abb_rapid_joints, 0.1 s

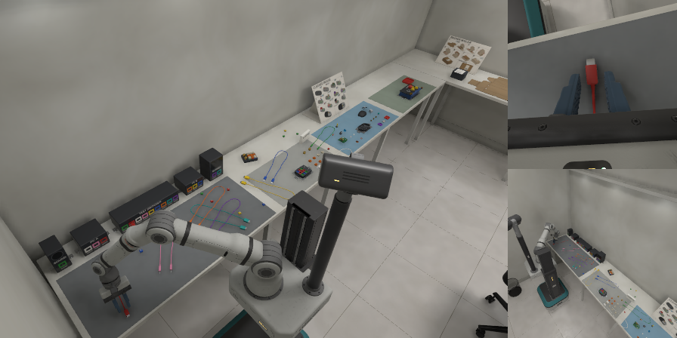R joints 45 62 78 22 58 -145, 517 -362 44, 4 42 -91, 100 -10 0, 29. Torso joints 585. Base. Camera 617 432 1419, -54 -52 -66, -72 69 6
MoveAbsJ [45.5,62.2,77.9,22.2,58.4,-144.6], vmax, fine, tool0;
g_MoveTo 28.7;
Set_torso [584.9];
Set_base [0.0,0.0,0.0];

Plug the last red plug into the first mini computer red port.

MoveAbsJ [45.0,64.3,77.8,22.7,56.4,-145.5], vmax, fine, tool0;
